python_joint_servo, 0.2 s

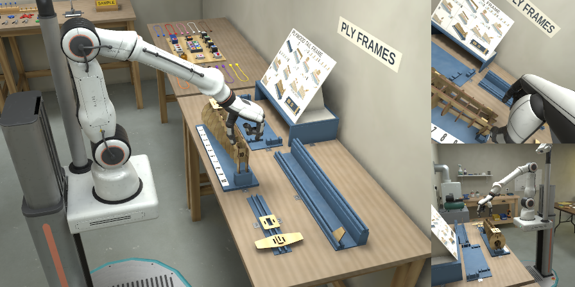R joints -3 -11 133 -9 24 -1, 534 45 203, 1 1 -100, 100 1 1, 46, tips 22 20 176, 21 113 178, 9 62 105, -14 57 94, -30 56 85. Torso joints 549. Base. Camera 101 -1164 1051, 21 80 -56, 97 -26 0
arm.servo_j([-0.058, -0.199, 2.321, -0.164, 0.423, -0.012])
arm.gripper.move(0.046)
arm.move_thumb(0.022, 0.020, 0.176)
arm.move_index(0.021, 0.113, 0.178)
arm.move_middle(0.009, 0.062, 0.105)
arm.move_ring(-0.014, 0.057, 0.094)
arm.move_little(-0.030, 0.056, 0.085)
torso.move(0.549)
base.move(0.000, 0.000, 0.000)

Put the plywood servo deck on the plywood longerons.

arm.servo_j([0.088, -0.171, 2.331, 0.080, 0.385, -0.345])
arm.move_ring(-0.014, 0.058, 0.093)
arm.move_little(-0.030, 0.056, 0.084)
